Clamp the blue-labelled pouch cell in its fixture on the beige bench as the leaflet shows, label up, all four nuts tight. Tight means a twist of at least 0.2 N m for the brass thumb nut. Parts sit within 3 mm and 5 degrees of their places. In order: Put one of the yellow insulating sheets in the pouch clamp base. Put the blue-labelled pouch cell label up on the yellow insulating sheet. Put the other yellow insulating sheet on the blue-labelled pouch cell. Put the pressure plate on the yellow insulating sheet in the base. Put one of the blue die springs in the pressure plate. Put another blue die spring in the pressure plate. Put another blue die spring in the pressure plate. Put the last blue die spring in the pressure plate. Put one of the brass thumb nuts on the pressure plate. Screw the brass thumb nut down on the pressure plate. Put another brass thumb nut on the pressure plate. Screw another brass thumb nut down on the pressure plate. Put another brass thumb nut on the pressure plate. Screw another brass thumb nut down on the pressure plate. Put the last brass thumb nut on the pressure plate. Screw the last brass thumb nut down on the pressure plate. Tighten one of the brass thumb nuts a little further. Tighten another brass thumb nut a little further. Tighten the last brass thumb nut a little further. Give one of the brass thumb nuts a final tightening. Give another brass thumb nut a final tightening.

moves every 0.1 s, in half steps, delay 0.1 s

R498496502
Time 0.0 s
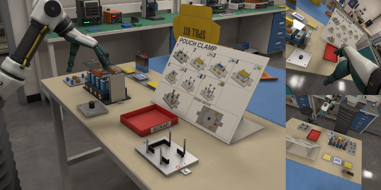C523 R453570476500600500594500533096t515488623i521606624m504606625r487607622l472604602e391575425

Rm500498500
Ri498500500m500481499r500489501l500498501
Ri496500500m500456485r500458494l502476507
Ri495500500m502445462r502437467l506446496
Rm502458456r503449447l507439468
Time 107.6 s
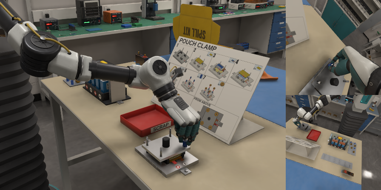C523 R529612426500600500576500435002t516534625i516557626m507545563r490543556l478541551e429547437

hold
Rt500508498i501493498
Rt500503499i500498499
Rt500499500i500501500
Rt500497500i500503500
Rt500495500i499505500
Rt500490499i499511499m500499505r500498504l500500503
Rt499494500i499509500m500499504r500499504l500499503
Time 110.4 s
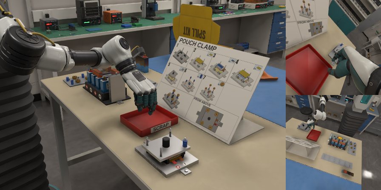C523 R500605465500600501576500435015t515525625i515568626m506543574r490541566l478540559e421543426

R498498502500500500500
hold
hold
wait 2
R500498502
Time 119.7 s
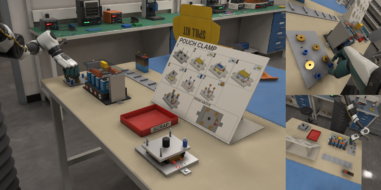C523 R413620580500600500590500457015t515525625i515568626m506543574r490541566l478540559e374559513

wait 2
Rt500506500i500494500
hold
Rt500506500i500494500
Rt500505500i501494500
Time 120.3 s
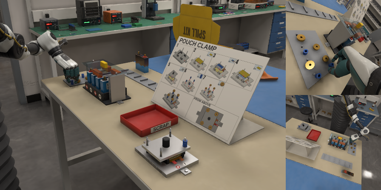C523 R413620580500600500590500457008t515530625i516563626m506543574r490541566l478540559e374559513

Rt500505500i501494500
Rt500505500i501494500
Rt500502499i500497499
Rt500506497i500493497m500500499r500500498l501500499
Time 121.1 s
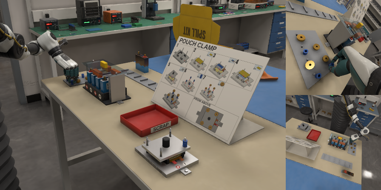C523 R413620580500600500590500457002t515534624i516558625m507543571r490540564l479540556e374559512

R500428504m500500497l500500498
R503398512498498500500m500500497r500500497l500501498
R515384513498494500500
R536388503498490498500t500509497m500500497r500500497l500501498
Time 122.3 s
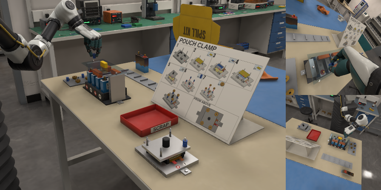C523 R451582559501600501598499481002t516534624i516558626m507545563r490542557l478542551e400570496

R590496418500492500500
R582502419
R576508418500502498500
R572514418500506500500
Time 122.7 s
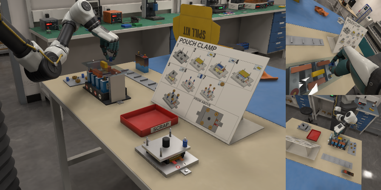C523 R470582542501600501599499485002t516534624i516558626m507545563r490543556l478542551e420572477

R566522418500510500500
R560528419500514500500
R554532421500516500500
R548536424500518500500
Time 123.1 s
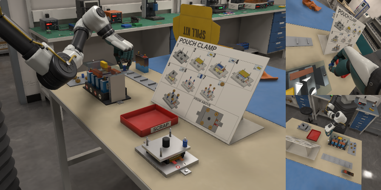C523 R484588525501600501597499478002t516534624i516558626m507545563r490543556l478542551e436565455

R542540426500522500500
R536544429500524500500
R527540440498522500500
R520532452498518500500
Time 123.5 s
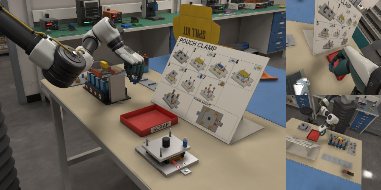C523 R493598509501600501593500462002t516534624i516558626m507545563r490543556l478542551e443556440

R512518471500512500500
hold
R500498498500502500500
hold
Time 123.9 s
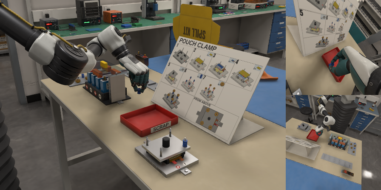C523 R496602503500600500589500455002t516534624i516558626m507545563r490543556l478542551e445554438

hold
Rt499508498
hold
R496498502
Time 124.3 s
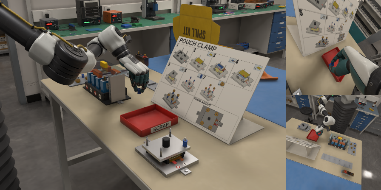C523 R496602503500600500589500455002t515534624i516558626m507545563r490543556l478542551e445554438

hold
hold
hold
B501501496
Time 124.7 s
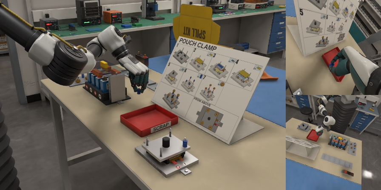C523 R495602504500600500589500455002t515534624i516558626m507545563r490543556l478542551e444555438

B504506484
B508512467
B513517451
B516521441
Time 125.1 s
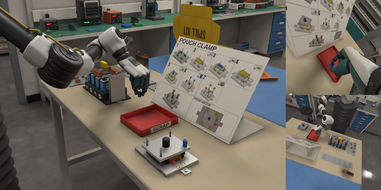C523 R496602492500600501585500447002t515534624i516558626m507545563r490543556l478542551e438555432

B517523435
B517523435
B516521440
B513517450
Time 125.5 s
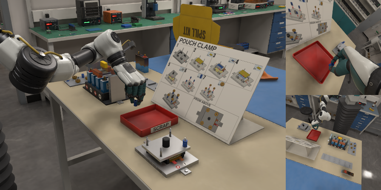C523 R491602471500600500573500432002t515534624i516558626m507545563r490543556l478542551e424554422

B510512463
B505506480
hold
hold
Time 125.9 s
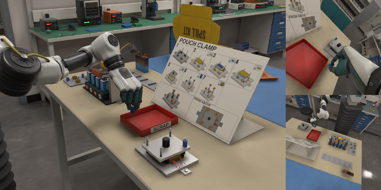C523 R490602463500600500568500427002t515534624i516558626m507545563r490543556l478542551e419554419

hold
hold
hold
hold
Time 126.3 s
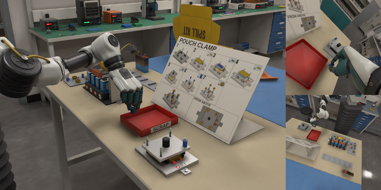C523 R490602463500600500568500427002t515534624i516558626m507545563r490543556l478542551e419555419

hold
hold
R513494489
R530492477
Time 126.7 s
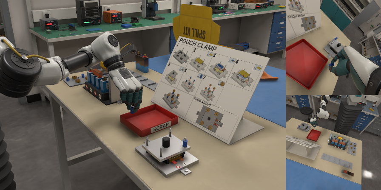C523 R490602463500600500568500427002t515534624i516558626m507545563r490543556l478542551e419555419

R551488462
R566488450
R578484442500502500500
R579486439
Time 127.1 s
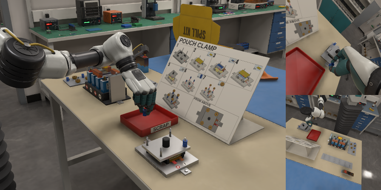C523 R504600452500600500568500427002t515534624i516558626m507545563r490543556l478542551e425546417

R576490444
R566500450
R542512469
R519518484t501508497
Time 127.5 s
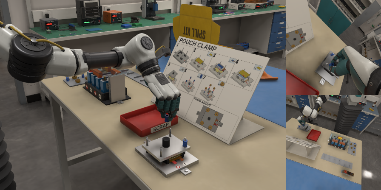C523 R519601441499600501568501426002t515534624i516558626m507545563r490543556l478542551e427547424

R504514496
hold
hold
hold
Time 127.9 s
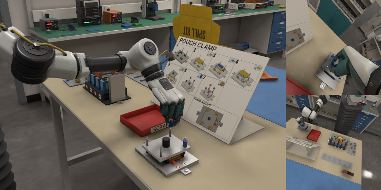C523 R520603441500600500568500426002t515534624i516558626m507545563r490543556l478542551e427548426

hold
R498496500
R498494500
R496494500
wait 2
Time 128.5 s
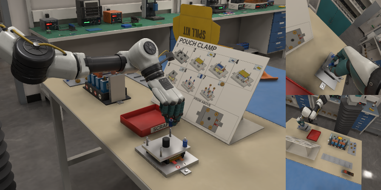C523 R520603441500600500568500426002t515534624i516558626m507545563r490543556l478542551e427548426

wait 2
R498498502
R496502502498502500500
R496506502
R498506500
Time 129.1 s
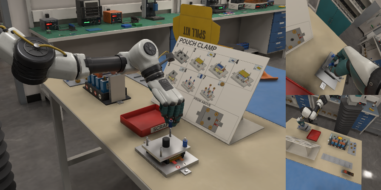C523 R520604441500600499567500426002t515534624i516558626m507545563r490543556l478542551e427550428

R496506500
R496506500
R496506500
R498506500
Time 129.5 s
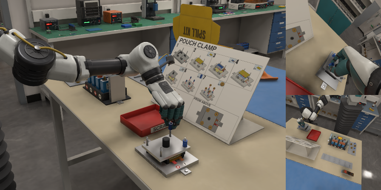C523 R520606441500600499567500426002t515534624i516558626m507545563r490543556l478542551e426551429

R498506500
R496506500
R496506500
R496506500
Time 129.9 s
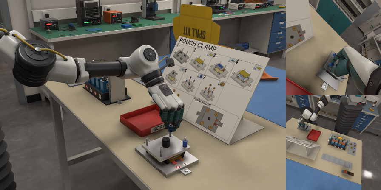C523 R520608441500600499567500426002t515534624i516558625m507545563r490543556l478542551e426552430

R496506500
R498506500
R498506500
R496506500
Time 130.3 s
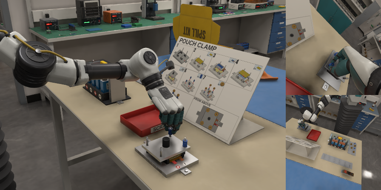C523 R520611441500600499567500426002t515534624i516558625m507545563r490543556l478542551e426553432

R496508500
hold
R498498500
R498496500
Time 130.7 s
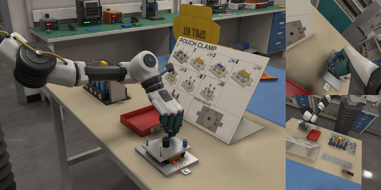C523 R520612441500600500567500426002t515534624i516558625m507545563r490543556l478542551e425554433

hold
hold
Rt501504499i501496499
Rt500501500i500500501
Rt500498500i500502500
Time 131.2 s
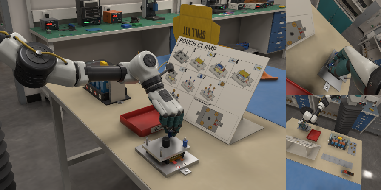C523 R520612441500600499567500426003t515533624i516558626m507545563r490543556l478542551e425554433

Rt500496500i500504500
Rt500492500i499509499m500500502r500499502l500499501
Rm500497504r500497503l501497503
Rt500497500m500499507r500498506l501498505
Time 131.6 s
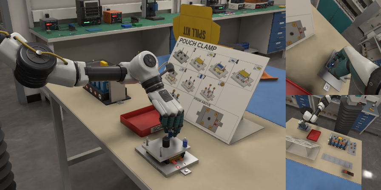C523 R520612441500600499567500426012t515528624i516564626m507545564r490542557l478541551e425554433

Rm500500504r500499504
Rm500500503r500500503
Rm500500502r500500502l500501503
Rr500500502
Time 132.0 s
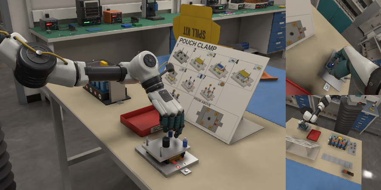C523 R520612441500600499567500426014t515526624i515568625m507543569r490540562l479539556e425554433

Rm500500502r500500502l500500502
R496482500m500500502r500500502l500500501
R496458500m500500502r500500502l500500501
R491436517500490500500m499500502r500500502l500500501
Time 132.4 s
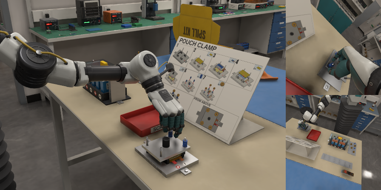C523 R520610441500600499567499426014t515526624i515568625m507543571r490540565l478540558e426552430

R482426546502476500500m499500502
R466434577500460500500l501499501
R454454602500448502500m500501502
R447470613500444504500m500501501
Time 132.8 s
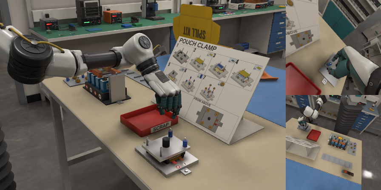C523 R515597452501600499581499442014t515526624i515569625m506543573r490540566l479539560e426545420

R445474617500446502500i500499500
R445478615500448502500
R443480615502450502500
R443480615502454502500
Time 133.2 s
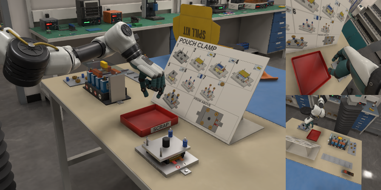C523 R504592477499600499597500478014t515526624i515568625m506543574r490540566l479539560e424552424

R443480617500456500500
R443480615500458500500
R443482615500460502500
R445484613500462500500
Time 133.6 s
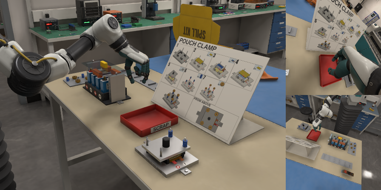C523 R492589501499600499600501510014t515526624i515568625m506543574r490540566l479539560e417565442

R443484613502464500500
R441484613502464500500
R441484613500466500500
R441484611500466500500
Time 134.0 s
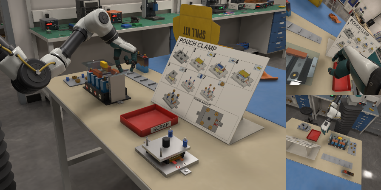C523 R480586526500600499593501536014t515526624i515568625m506543574r490540566l479539560e408572466

R439482611500466502500
R438484607500466502500
R434486608502464500500
R432490606502464500500
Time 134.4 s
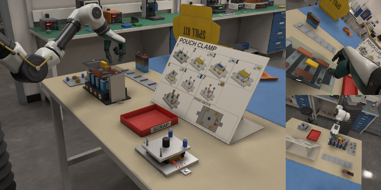C523 R467583550499600498581502559014t515526624i515568625m506543574r490540566l479539560e399571487

R428494606502464500500
R428502604502462500500
R426510602502460500500
R423518594500460500500
